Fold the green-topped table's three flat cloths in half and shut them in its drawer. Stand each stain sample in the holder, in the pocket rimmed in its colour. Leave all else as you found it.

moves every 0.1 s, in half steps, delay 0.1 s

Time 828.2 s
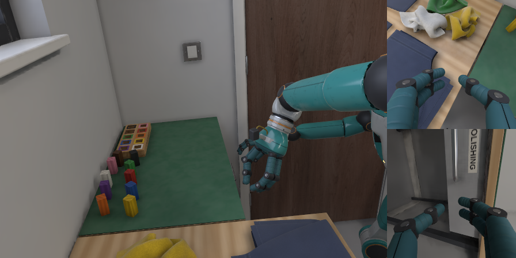C524 R541673555406534496466406498023t500480646i512519647m488520647e663636540 L526615417453584474452500588022t500520645i512481647m488481646e573539365

R550466448498490510500e562510476
R541462437496488510500e554506479
R537458432496488510500
R534456431497488512500
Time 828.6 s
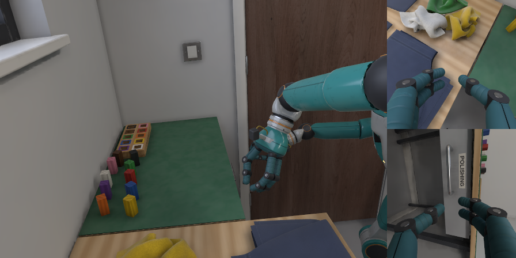C524 R550666546405529489471404498023t500480646i512519647m488520647e677639535 L526615416453584474452500588022t500520645i512481647m488481646e573539365

R534458431498486512500
R534458431498486512500
R534456431497486512500
R534456431497488512500
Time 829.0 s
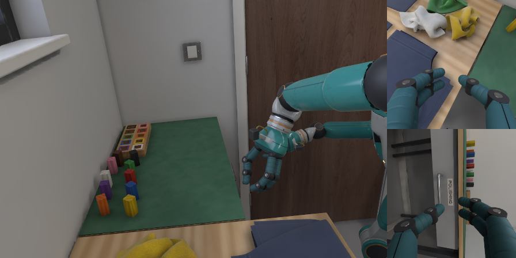C524 R558657531404521480479402497023t500480646i512519647m488520647e687639531 L526615417453584473452500588022t500520645i512481647m488481646e573539365

R535458433497488512500e536496487
R534458431497486512500
R534456431498486512500
R534456431498486512500
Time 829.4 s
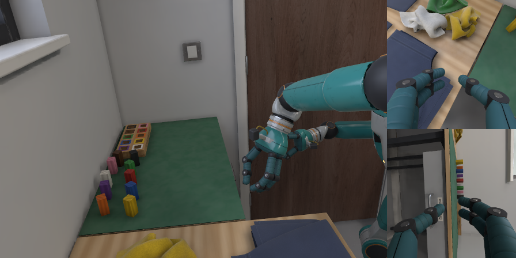C524 R566646514405511470489401498023t500480646i512519647m488520647e695638529 L526616416453584473452500588022t500520645i512481647m488481646e573539365

R534456431496488510500
R533458434496488510500
R532460437498488510500e521494493
R529466444498488510500e517496495
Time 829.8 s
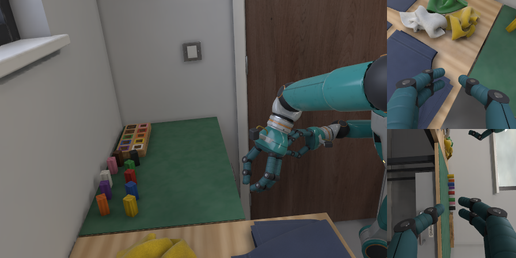C524 R573637500408503462497400500023t500480646i512519647m488520647e701637527 L526615416453584473452500588022t500520645i512481647m488481646e573539365

R520474459497492508500
R513484475498494505500
R505490487
hold
